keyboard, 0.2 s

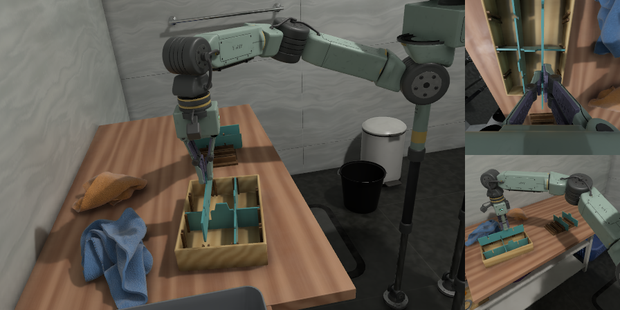R -96 388 703, 0 100 0, -100 0 0, 3. Camera 517, -5 45 89, 99 10 0

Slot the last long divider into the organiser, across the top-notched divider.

> f5 x3
